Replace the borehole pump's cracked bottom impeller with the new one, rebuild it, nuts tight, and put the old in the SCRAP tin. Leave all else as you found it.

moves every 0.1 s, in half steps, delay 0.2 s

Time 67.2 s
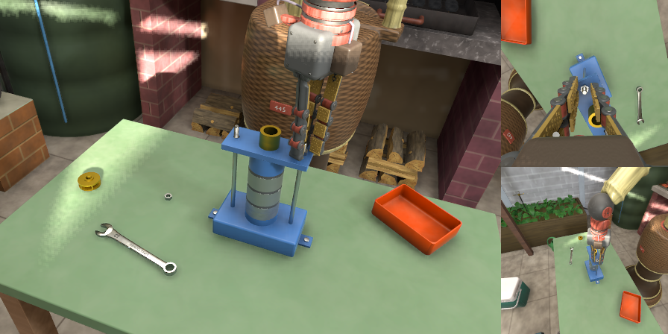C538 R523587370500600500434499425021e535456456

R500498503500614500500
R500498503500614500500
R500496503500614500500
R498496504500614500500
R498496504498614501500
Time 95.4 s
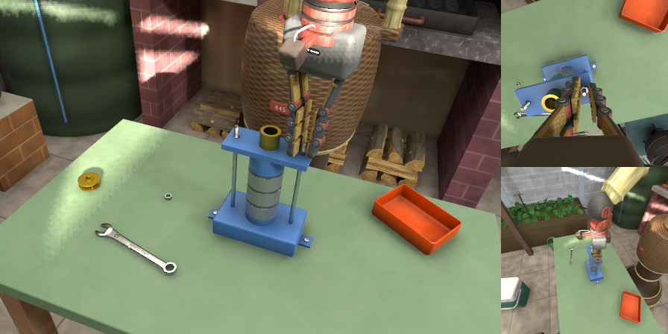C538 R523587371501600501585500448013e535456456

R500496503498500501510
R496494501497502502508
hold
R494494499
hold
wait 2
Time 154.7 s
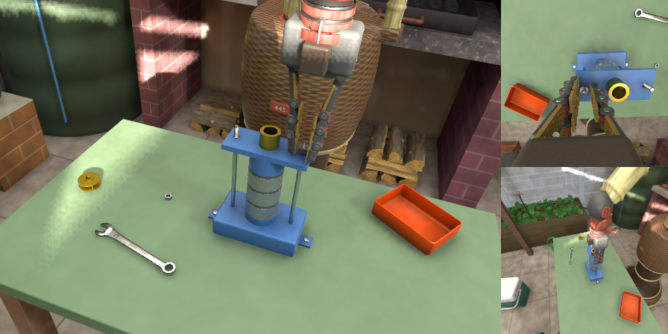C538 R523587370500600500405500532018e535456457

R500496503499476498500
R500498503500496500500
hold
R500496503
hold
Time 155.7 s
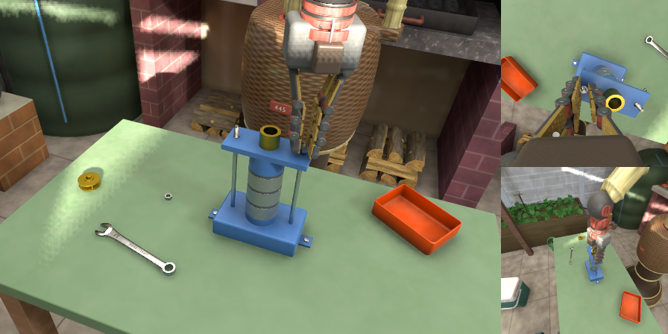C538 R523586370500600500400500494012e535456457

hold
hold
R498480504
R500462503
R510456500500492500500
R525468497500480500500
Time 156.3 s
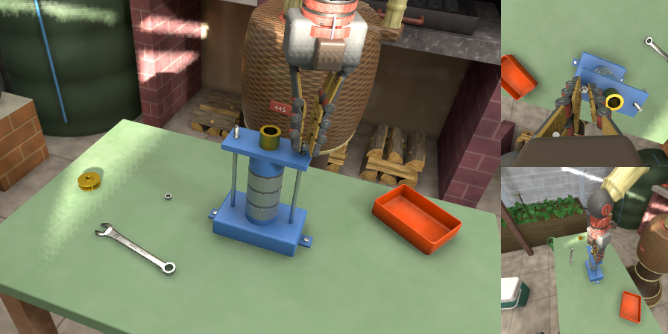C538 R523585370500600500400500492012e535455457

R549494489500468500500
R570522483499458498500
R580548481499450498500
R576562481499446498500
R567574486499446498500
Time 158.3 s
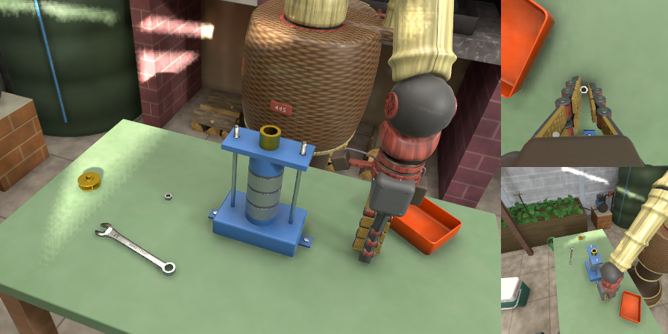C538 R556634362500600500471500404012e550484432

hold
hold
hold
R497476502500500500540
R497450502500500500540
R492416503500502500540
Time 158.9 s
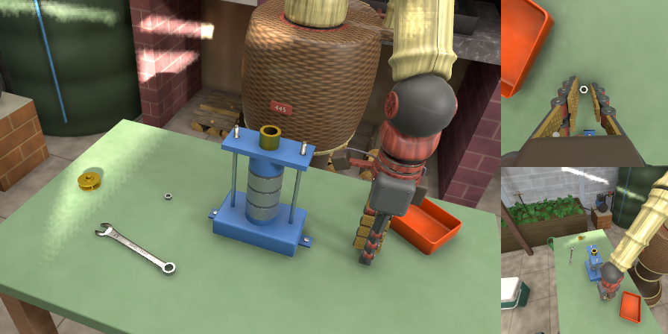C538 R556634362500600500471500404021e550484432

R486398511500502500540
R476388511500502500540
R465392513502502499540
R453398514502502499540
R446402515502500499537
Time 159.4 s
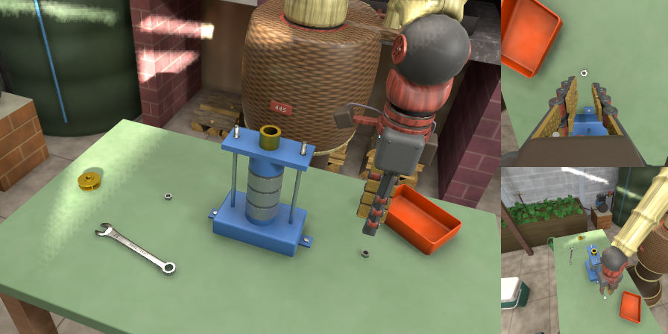C538 R553613363500600499470499405028e548471441

R437406519
R431410521501502502500
R423416524
R420424527
R411434528
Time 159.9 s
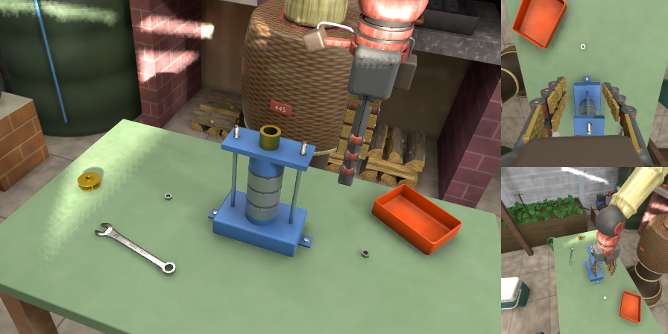C538 R538588367501600499469500405062e541457454

R409448528
R417472526500502500500
R432500523
R458534514
R480558507501500502500
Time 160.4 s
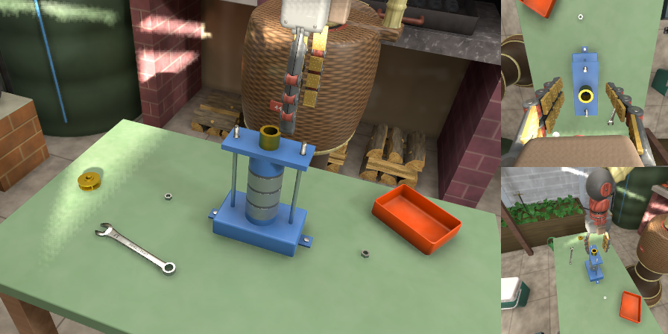C538 R516573373501600499468500405073e533450464

R494564505
R498552504
R498536504
R500522503498500501473
R500510503
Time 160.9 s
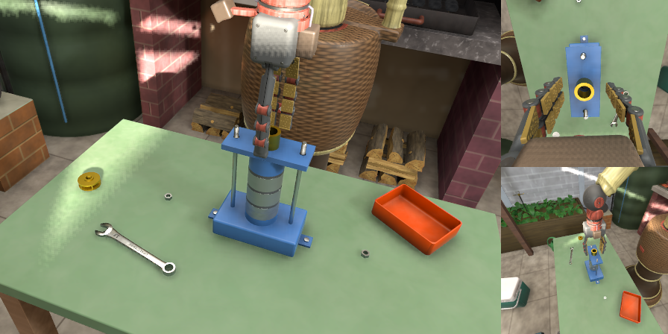C538 R510587375500600500468500405073e529455459

hold
hold
hold
hold
hold
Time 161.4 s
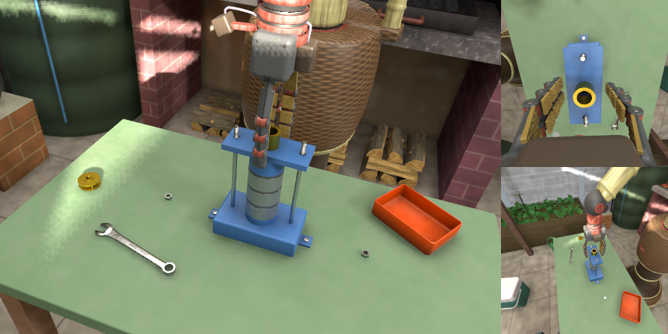C538 R510590375500600500468500405071e529457457

hold
hold
hold
hold
hold
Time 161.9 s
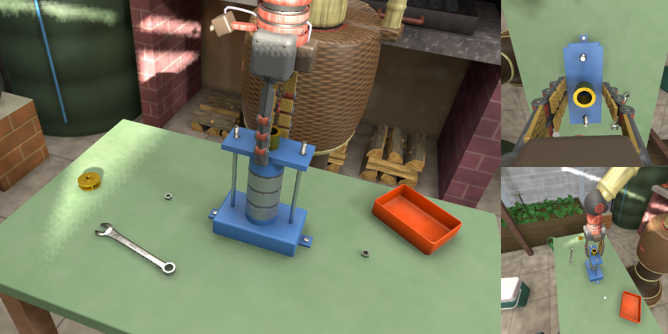C538 R510590375500600500468500405057e529457457

R500488503
R500476503
R500454503
R498440501
R496438495
R493450483
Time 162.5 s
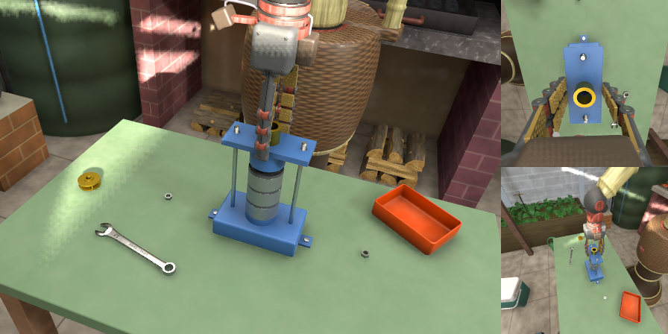C538 R510587375500600500468500405057e530455459

R484480452
R480510423
R480544413
R484566417
R490580436
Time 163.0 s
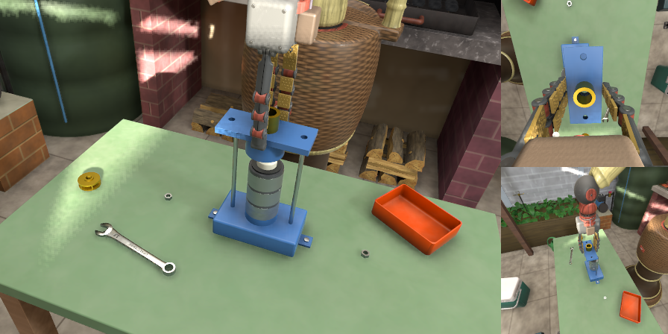C538 R507579365500600501468501405057e528457454

R493588450
R496596464
R498602474
R499600486
R501588494
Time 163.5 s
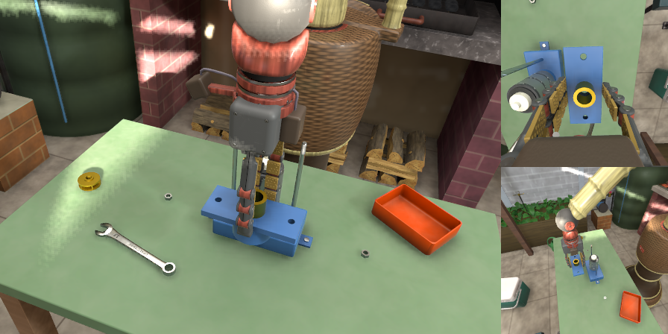C538 R505600348500600501468501405057e525476435

R500564500
R500540503
R498520504
R499516506500500500516
hold
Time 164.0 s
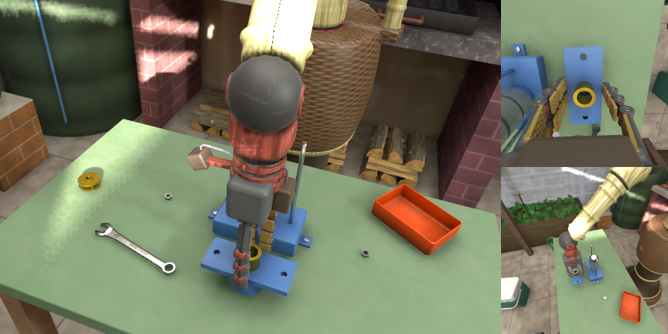C538 R505624345500600500468500405057e523490428

hold
hold
hold
hold
R500498503
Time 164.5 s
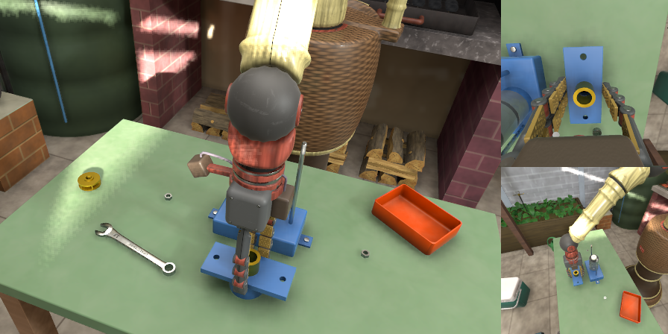C538 R505627345500600500468500405060e523491427

hold
hold
hold
R500474503
R500450503
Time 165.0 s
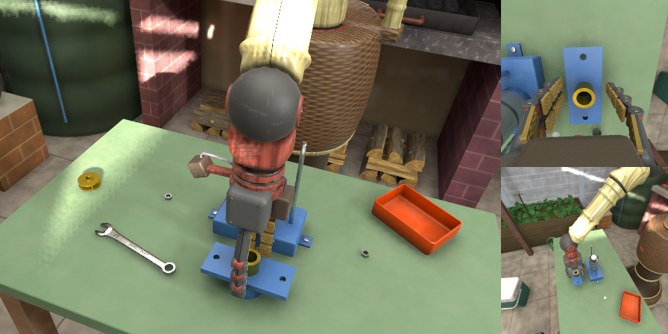C538 R505627345500600500468500405073e523492427

R498418504
R498402507
R494388512
R495392526
R497402547
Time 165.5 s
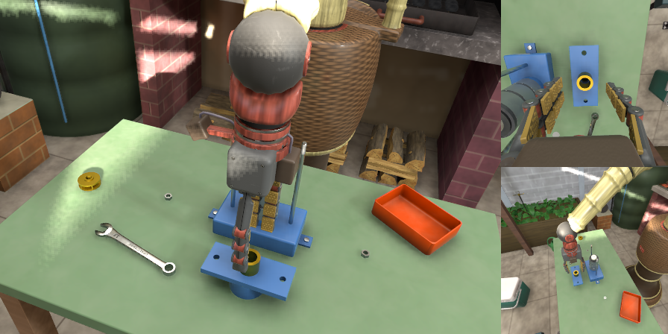C538 R504609345500600499468499405073e524483431

R504414566
R515434584
R522454593502500499500
R524478589
R520496577
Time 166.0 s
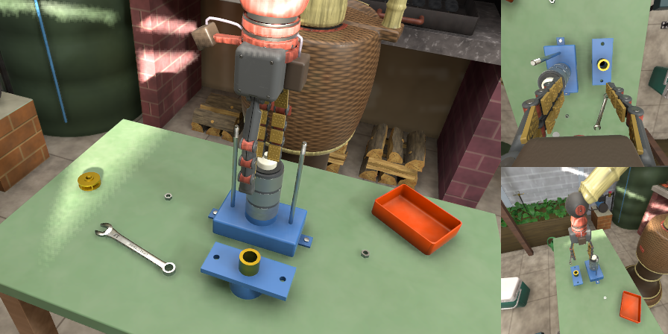C538 R506588361500600499468499405073e526463447

R514518549
R506538525
R503560510
R499574506
R501580504
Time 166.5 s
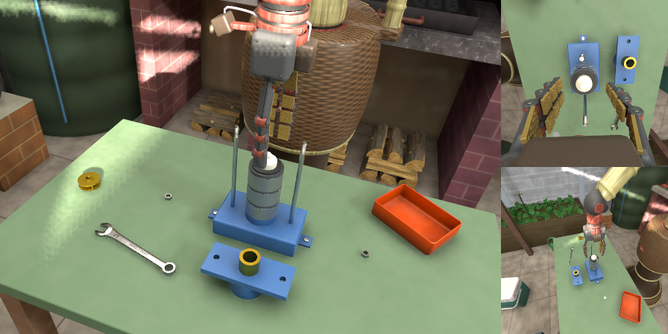C538 R510592375500600500468500405073e529457457

R500578503
R499568506
R498552504
R500532503
R500522503498500501473
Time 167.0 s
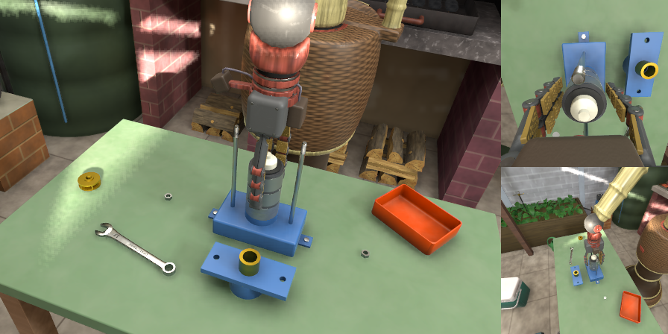C538 R510613375500600501468501405073e527467448

hold
R500500503
R500496503499500498500
hold
hold
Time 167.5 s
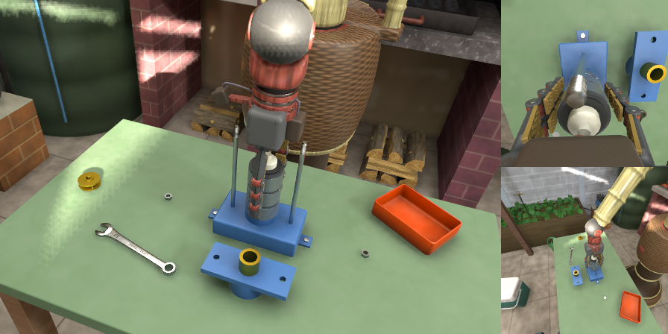C538 R510617375500600500468500405065e526470445

hold
hold
hold
hold
R500488503
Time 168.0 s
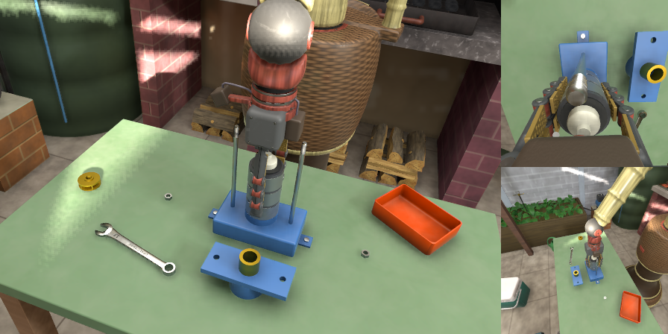C538 R510617375500600500468500405056e526470445

R500478503
R498458501
R498440501
R500432503
R500430503
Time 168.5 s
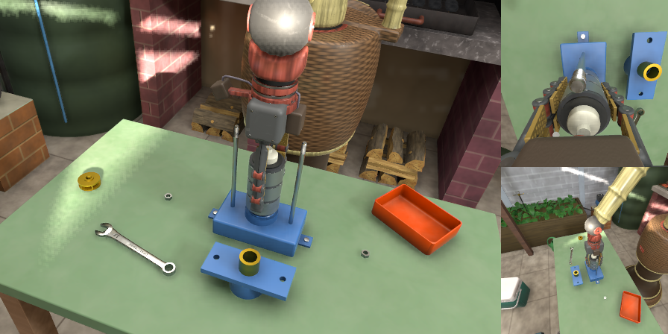C538 R510613375500600500468500405056e526468447

R498432501
R498434501
R499440506
R504446512
R513464538
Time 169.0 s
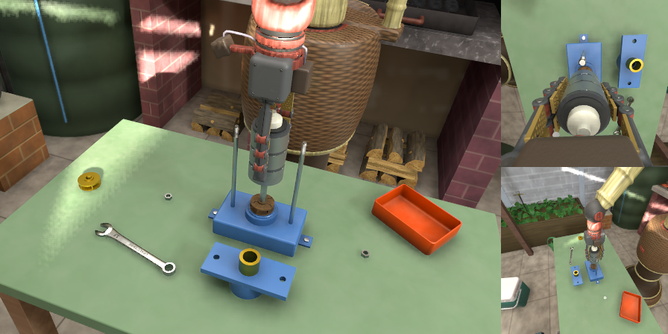C538 R510597375500600500468500405056e528460454

R520486565
R526514583
R528536589
R526558583
R522568571
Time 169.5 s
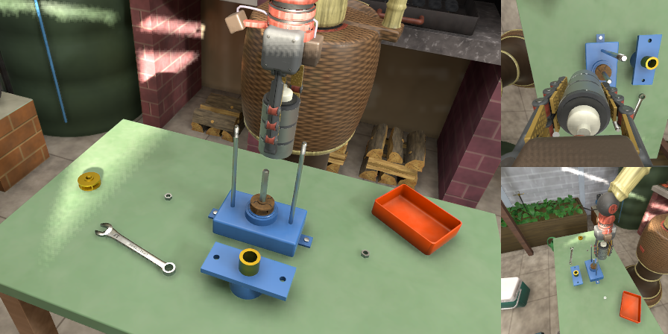C538 R515595389500600499468499405056e531453464

R519580556
R515584544
R510582530
R505572516
R502550509500500500500
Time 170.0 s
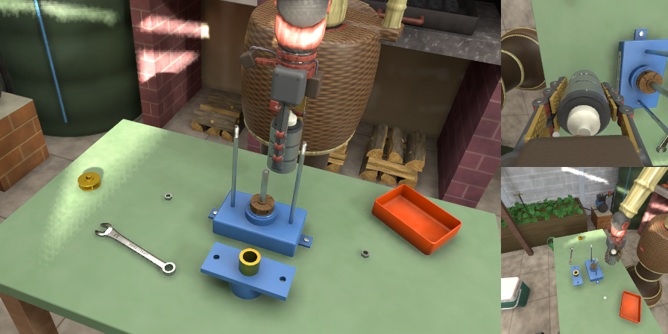C538 R520614403500600500468500405056e532458462

R499530506
R500514503
R498506501
R500500503
hold
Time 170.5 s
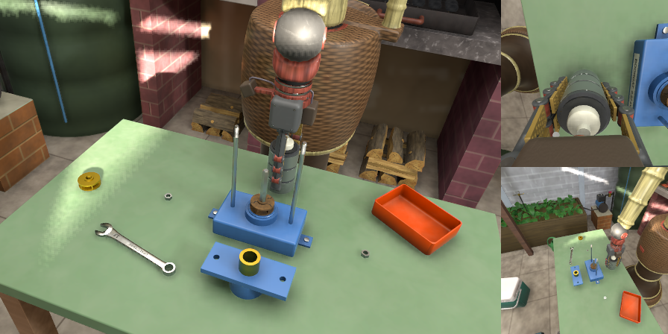C538 R521629405500600500468500405056e530466454

hold
R498492501
hold
hold
hold
R500498503500500500517
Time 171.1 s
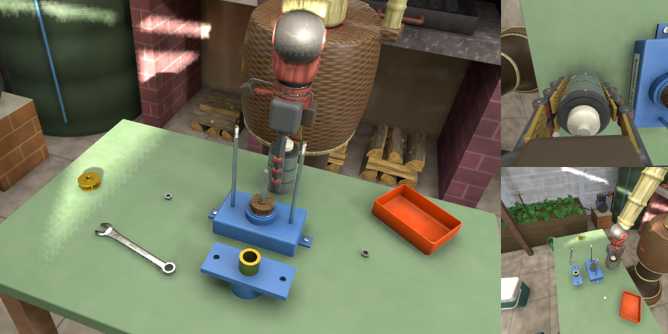C538 R520630405500600500468500405056e530467454

hold
hold
R500498503500500500500
hold
hold
R500496503
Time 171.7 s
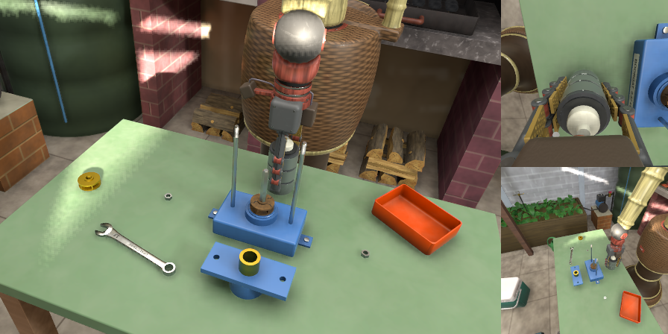C538 R520630405500600500468500405061e530467454

hold
hold
hold
R500476503
R500452503
R500420503
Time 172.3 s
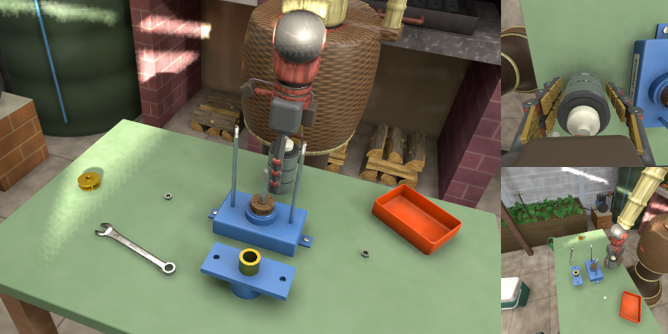C538 R520630405500600500468500405073e530467454

R499400506
R498396504
R497404500502500499482
R495422486
R488440467
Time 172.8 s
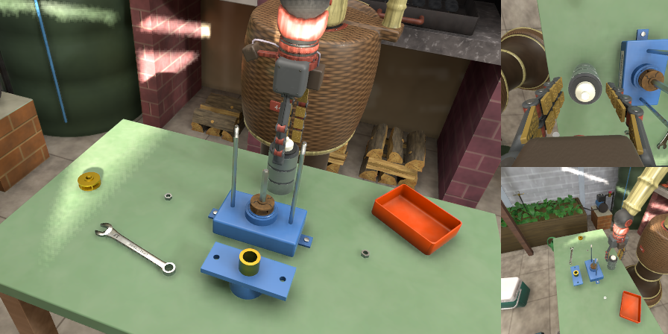C538 R520609406500600499468499405073e533454467

R478454439
R468464417
R464476405
R466486406498500501500
R473500426
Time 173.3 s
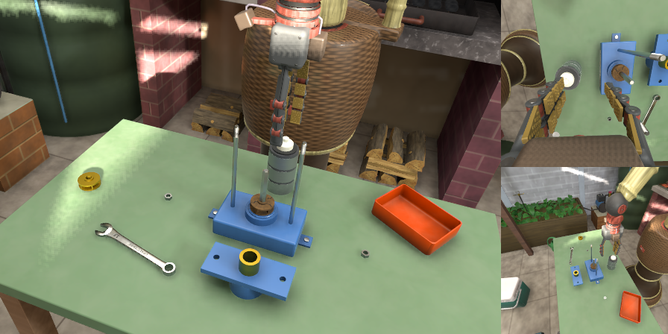C538 R516594393501600501468501405065e532452467

R479508448
R489510476
R494506492
R498504501
hold
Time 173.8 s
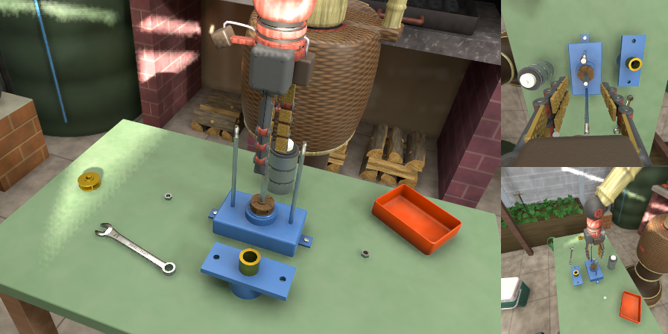C538 R510595375500600501468501405055e528459455

hold
R500496503
R500500503
R500516503
R500538503
R500562503
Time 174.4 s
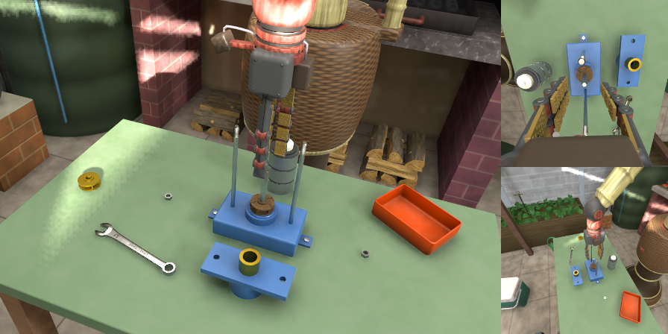C538 R510597375500600500468500405055e528459454

R500574503
R500568503
R500552503
R501534504
R501522504498500501479
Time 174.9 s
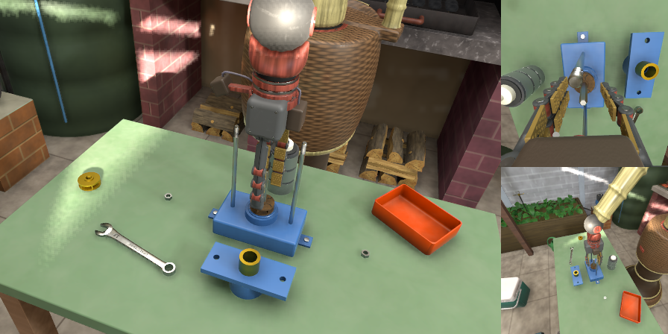C538 R510614374500600501468501405055e527467447

R500508503
hold
hold
hold
hold
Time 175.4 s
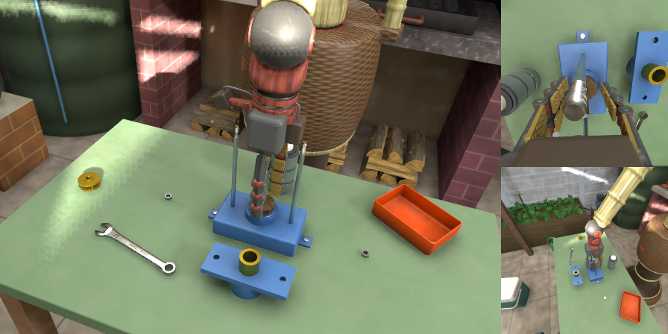C538 R510619375500600500468500405055e526471445

hold
hold
hold
R500496503500500500493
R500496503500500500504
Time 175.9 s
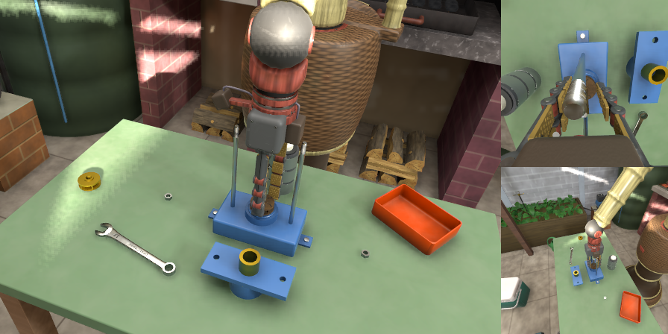C538 R510619375500600500468500405040e526471445

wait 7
R498488501
R498478501
R500460503
R498446504
R500438503
R500438503
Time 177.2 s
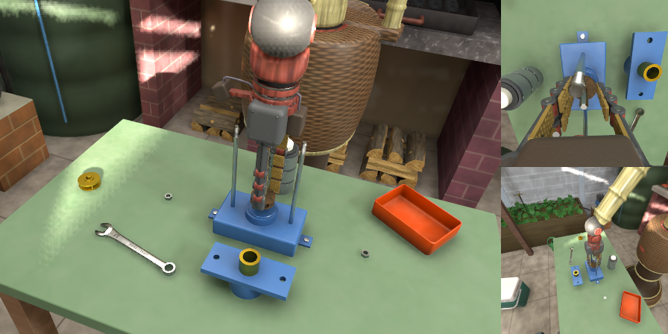C538 R510615375500600500468500405040e527468446

R500436503
R498438504
R500444510
R501456522
R498478548
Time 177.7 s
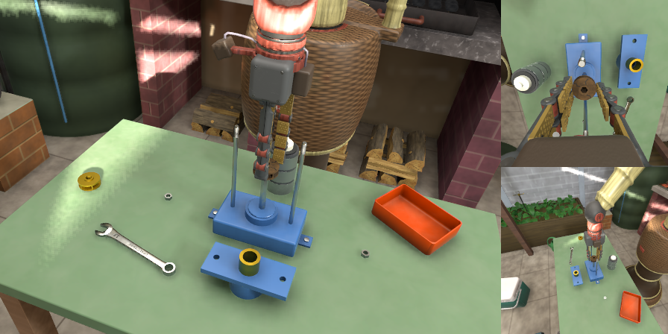C538 R510597375500600500468500405040e528460454

R493502578
R480526591
R468542591
R459560582
R458570571
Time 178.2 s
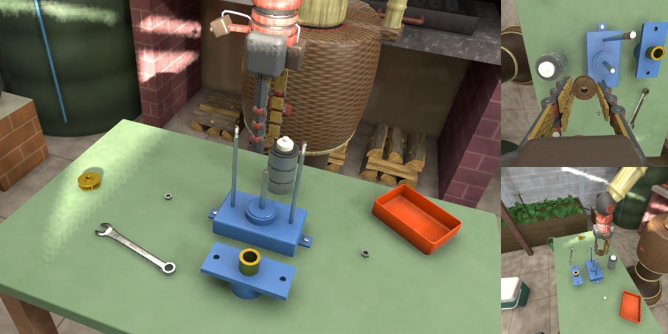C538 R507597391500600499468499405040e528454464

R460578560
R462582550
R472582536
R483576520
R493558508
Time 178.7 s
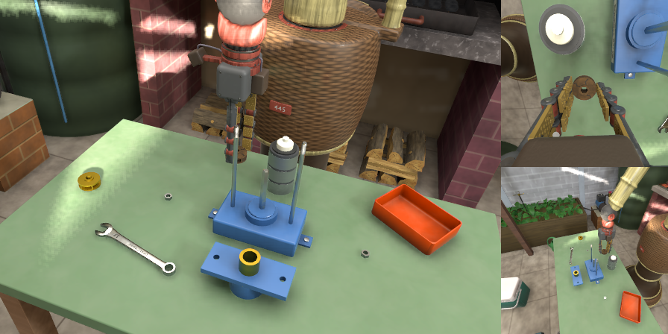C538 R497618408500600500468500405040e520460462

R498538501
R500522503
R501514504499500498515
hold
R498500501
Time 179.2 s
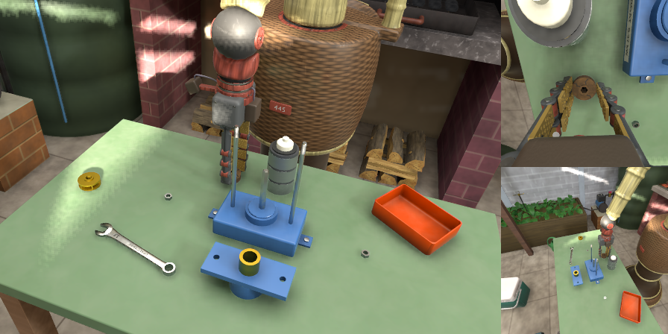C538 R495631409500600500468500405040e516469455

hold
hold
hold
hold
hold
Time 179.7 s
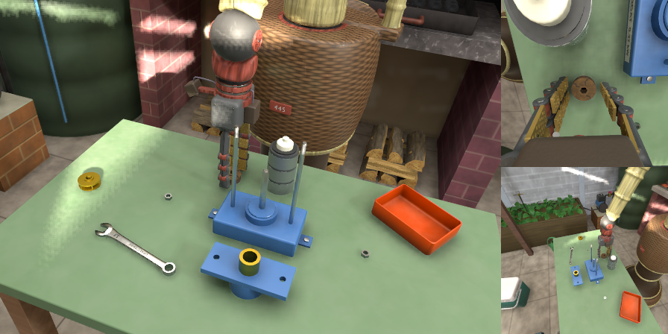C538 R495632409500600500468500405055e515470455

R500478503
R497460502
R482456499
R462466498
R428474491
R402478488
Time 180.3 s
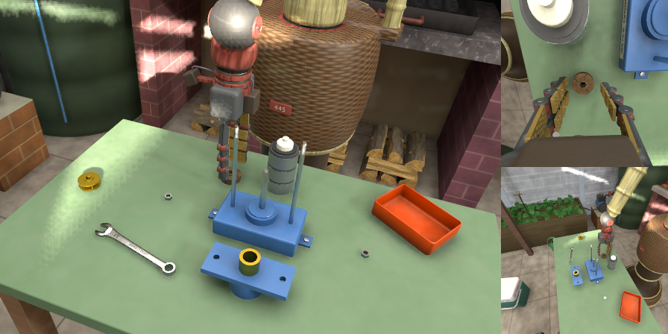C538 R494626409500600500468500405055e516466458

R391482486
R388484486501498502500
R388486486
R389488485
R391492486498500501500
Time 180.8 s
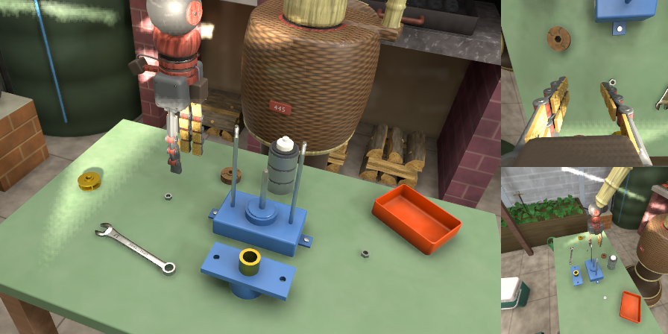C538 R469621405501600500468501405055e504468459

R389496485498498501500
R391502486
R396508487
R417516489
R444520492
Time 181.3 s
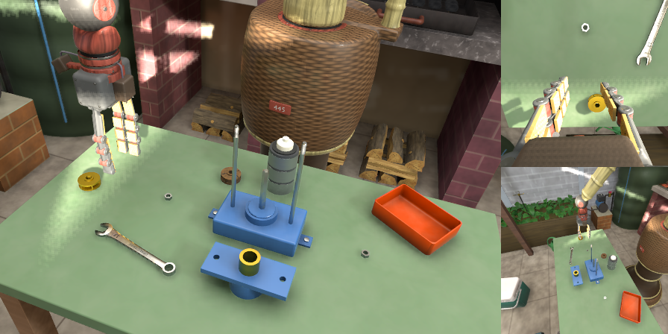C538 R439620401501600500470501405055e488477457

R472516496
R492510499
hold
hold
hold
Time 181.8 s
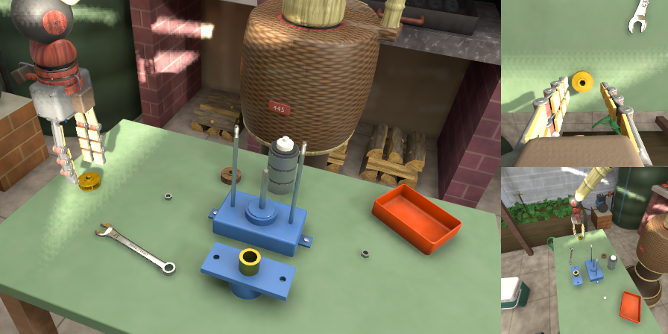C538 R425625399501600500470501405055e480485455

hold
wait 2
R506496501
R507496500
hold
hold
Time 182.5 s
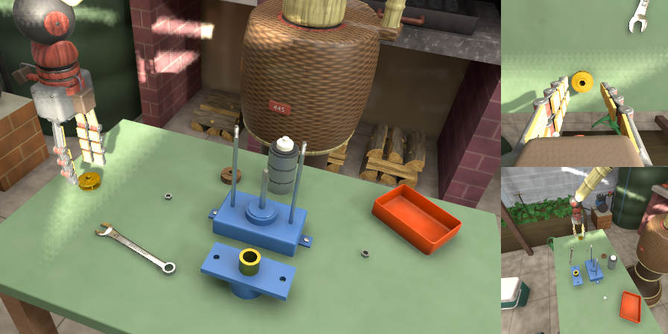C538 R425626399500600500470500405055e481485455

hold
R505512504500504500500
R508524507500508500500
R505528506
R501520502498504501479
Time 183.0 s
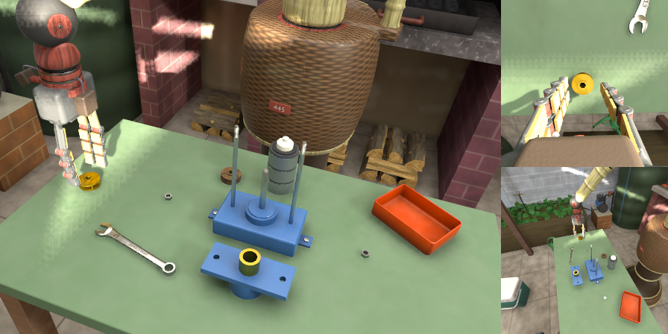C538 R426628399500600500468500405055e481486455

hold
R504500502
hold
hold
hold
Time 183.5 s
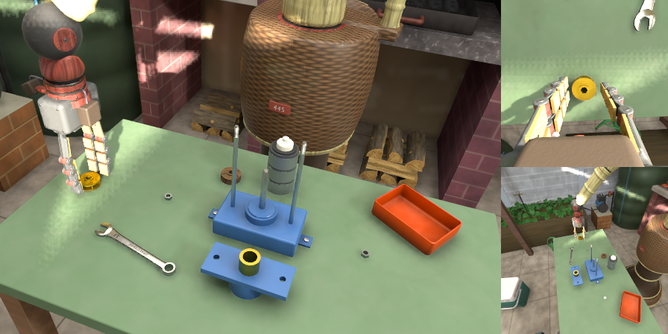C538 R426632399500600500465500406053e480488454

hold
hold
hold
R501496502500500500493
R501496502500500500504
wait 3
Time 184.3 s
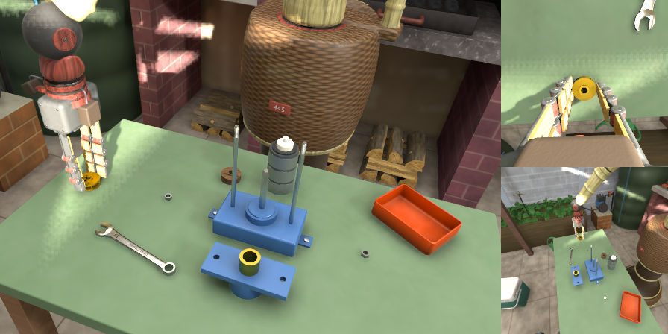C538 R426632399500600500465500406040e479488454

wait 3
R503480500
R506460501
R515432504
R530414507
R550408510
R568412512
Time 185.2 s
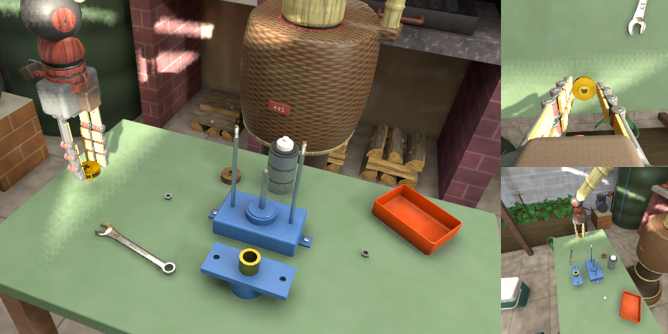C538 R428622400500600499465499406040e482483456

R582424514
R590432511502498499500
R597442510
R600448508
R604456506
